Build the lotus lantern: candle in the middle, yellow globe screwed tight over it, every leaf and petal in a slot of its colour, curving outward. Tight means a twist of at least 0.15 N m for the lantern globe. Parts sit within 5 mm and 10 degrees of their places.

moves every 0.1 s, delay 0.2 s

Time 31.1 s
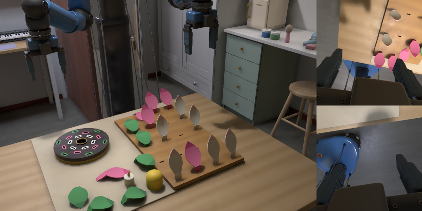C527 R399597501500600500415500448094e415564575 L531581506500600500415500448094e518545582

hold
B500499503
B499496511
B498492522
B496487533
R499500500 B496483543
B495480552
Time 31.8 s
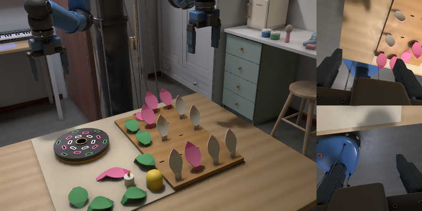C527 R403597498500600500417500444094e415564573 L534581509500600500417500444094e518545583

B495477560
B494475566
B494473571
B494472575
B494471577
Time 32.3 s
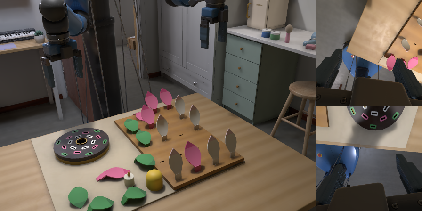C527 R420597485500600500431500427094e416564562 L546581526500600500431500427094e514545594

B494471577
B494471576
B494472574
B494474569
B494476563
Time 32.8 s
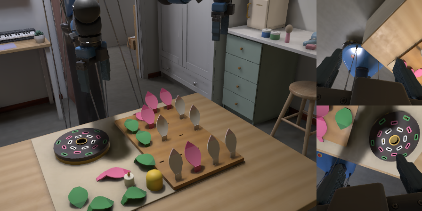C527 R447597475500600500456500410094e421564548 L556581551500600500456500410094e505545607

B495479556
B496482548
B497485539
B497489529
B498494518
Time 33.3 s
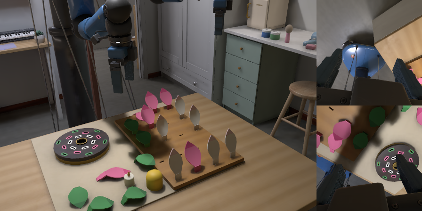C527 R469597473500600500476500403094e427564538 L558581571500600500476500403094e496545615

hold
hold
hold
hold
hold
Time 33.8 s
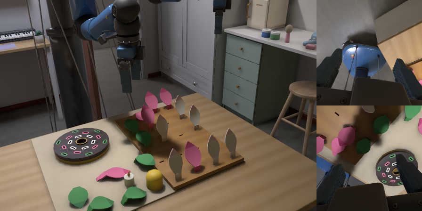C527 R473597474500600500481500402094e429564536 L558581575500600500481500402094e494545616

hold
hold
R500504500e500505500 L500504500e500505500
R500512501e500512500 L500512501e500512500
R500519501e500518500 L500519501e500519500
